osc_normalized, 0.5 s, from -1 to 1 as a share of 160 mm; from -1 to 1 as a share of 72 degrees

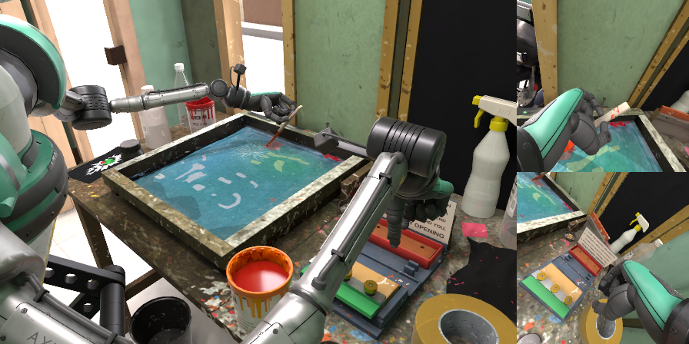R 599 -164 196, -1 1 -100, 78 62 0, 18, tips 15 23 124, 15 70 126, 6 43 74, -10 40 66, -22 39 59. L 648 413 140, 49 -64 -59, -83 -55 -9, 4, tips 18 -33 107, 18 -60 108, 7 -45 62, -10 -43 56, -22 -42 51. Base. Camera 277 -567 597, 22 83 -51, 95 -30 -7

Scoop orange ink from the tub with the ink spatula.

[0.000, 0.000, 0.000, 0.000, 0.000, 0.000, 0.62, 0.000, 0.000, 0.000, 0.000, 0.000, 0.000, 0.000, 0.000, 0.000, 0.000, 0.000, 0.000, 0.000, 0.000, 0.000, -0.221, 0.410, 0.010, -0.021, -0.012, 0.001, 1.00, 0.000, 0.000, 0.000, 0.000, 0.000, 0.000, 0.000, 0.000, 0.000, 0.000, 0.000, 0.000, 0.000, 0.000, 0.000, 0.000, 0.000, 0.000]
